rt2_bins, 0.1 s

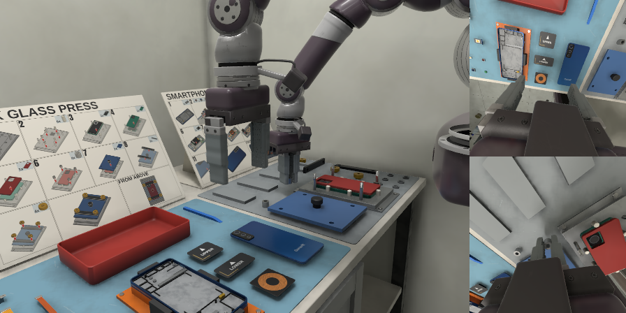R 486 -7 48, 1 1 -100, -40 -91 -1, 16. L 369 309 174, 1 0 -100, 2 -100 0, 88. Base. Camera 38 686 322, 65 -72 -25, -75 -66 -4

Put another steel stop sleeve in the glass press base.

0 123 113 137 128 127 99 231 128 128 128 128 128 128 15 128 128 128
